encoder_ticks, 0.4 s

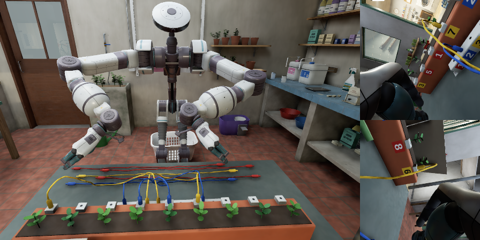R joints 108 52 -112 100 17 -84 64, 789 -449 128, 6 -73 -68, 97 -11 20, 2, tips 22 42 153, 24 75 155, 9 54 93. L joints 99 34 -97 99 19 -101 68, 795 210 141, 8 64 -76, -96 -15 -22, 3, tips 22 -42 153, 24 -75 155, 9 -54 93. Torso joints 481. Base. Camera 1457 -15 602, -92 5 -39, 5 100 0
3273,2643,772,3180,2243,1093,2777,2,22,42,153,24,75,155,9,54,93,3172,2432,944,3171,2262,893,2818,3,22,-42,153,24,-75,155,9,-54,93,481,0,0,2048

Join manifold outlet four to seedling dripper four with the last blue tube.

3227,2595,700,3146,2152,1062,2761,2,22,42,153,24,75,155,9,54,93,3166,2416,841,3146,2195,884,2739,2,22,-41,153,24,-75,155,9,-54,93,480,0,0,2048
